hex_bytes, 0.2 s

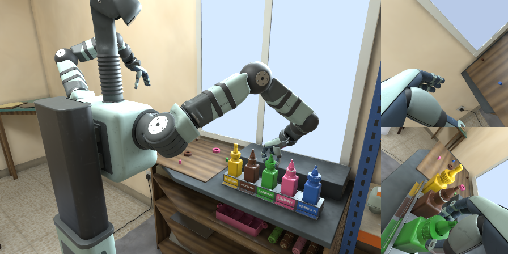R 303 445 870, -1 100 0, -55 0 84, 34, tips 12 14 104, 20 61 105, 5 60 105, -9 34 53. L -251 199 1275, 0 100 0, -50 0 -86, 81, tips 13 10 103, 18 -89 104, 3 -89 105, -11 -90 102. Base. Camera 593, -1 32 95, 100 2 0

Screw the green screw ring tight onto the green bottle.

7FE7FA80A7F3806C4BC1B80D8207EF8017C87F18037D87F17F68007F1800800800800800800000800800800800800800800800800800800800800800800
